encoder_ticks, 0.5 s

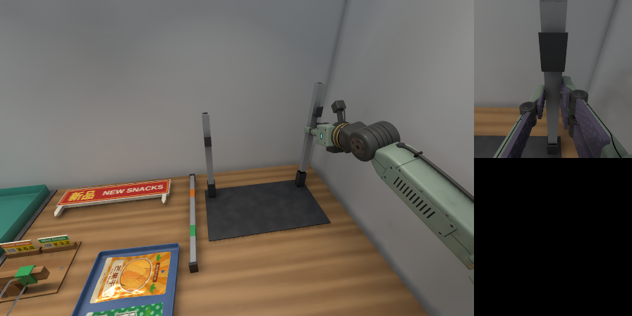R joints 75 92 -75 102 80 -36 -164, 895 -130 1045, 89 30 -34, 32 -95 0, 19. Torso joints 599. Base. Head 9 33. Camera 244 13 1348, 83 12 -55, 15 -99 0
2898,3092,1196,3209,2955,1641,178,19,599,0,0,2048,2145,2427

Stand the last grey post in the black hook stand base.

2898,3082,1187,3213,2941,1645,181,10,599,0,0,2048,2147,2426
